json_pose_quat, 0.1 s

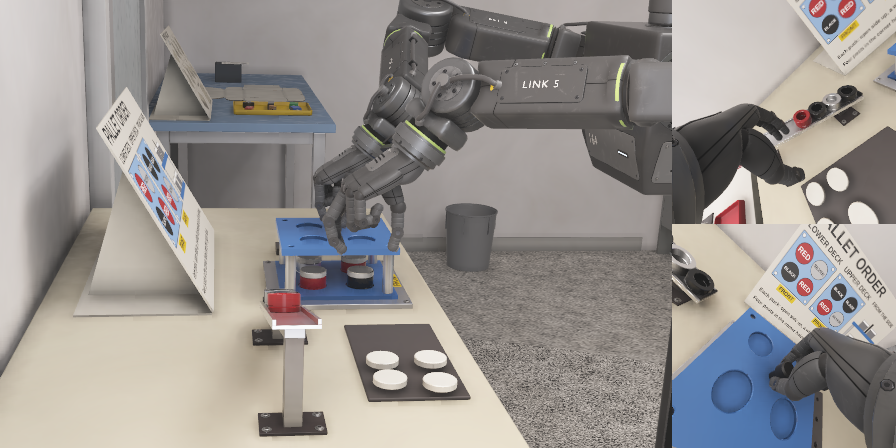R 542 -17 104, 0 0 -100, 100 -8 0, 4, tips 14 27 104, 13 48 105, 6 38 53, -9 36 47, -18 35 43. L 542 307 166, 0 0 -100, -100 0 0, 49, tips 12 -8 105, 20 -70 105, 5 -70 105, -8 -34 55, -18 -33 50. Camera 706 1355 476, -12 -96 -26, -99 11 3
{"right": {"position": [0.542, -0.017, 0.104], "rotation": [0.000, 0.735, 0.678, 0.001], "gripper": 0.004, "thumb": [0.014, 0.027, 0.104], "index": [0.013, 0.048, 0.105], "middle": [0.006, 0.038, 0.053], "ring": [-0.009, 0.036, 0.047], "little": [-0.018, 0.035, 0.043]}, "left": {"position": [0.542, 0.307, 0.166], "rotation": [0.002, 0.707, -0.707, 0.001], "gripper": 0.049, "thumb": [0.012, -0.008, 0.105], "index": [0.020, -0.070, 0.105], "middle": [0.005, -0.070, 0.105], "ring": [-0.008, -0.034, 0.055], "little": [-0.018, -0.033, 0.050]}}

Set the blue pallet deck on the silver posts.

{"right": {"position": [0.542, -0.018, 0.107], "rotation": [-0.001, 0.735, 0.678, -0.001], "gripper": 0.000, "thumb": [0.015, 0.037, 0.100], "index": [0.015, 0.037, 0.101]}, "left": {"middle": [0.005, -0.069, 0.105], "little": [-0.017, -0.032, 0.049]}}
